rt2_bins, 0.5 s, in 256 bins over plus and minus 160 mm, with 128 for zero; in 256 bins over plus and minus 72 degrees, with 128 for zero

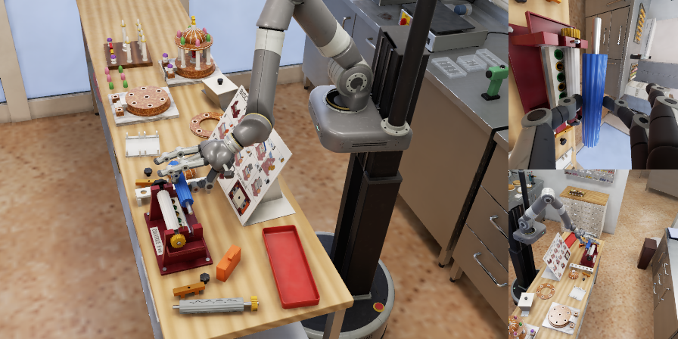R 603 265 226, 78 15 -61, 60 11 79, 32, tips 0 -30 176, 30 99 175, 0 25 178, -30 95 176. Base. Camera 625 1538 1333, -14 -76 -64, -99 13 5

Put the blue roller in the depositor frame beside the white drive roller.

0 128 129 117 127 128 128 227 128 128 128 128 128 128 128 128 128 128 128 128 128 128 128
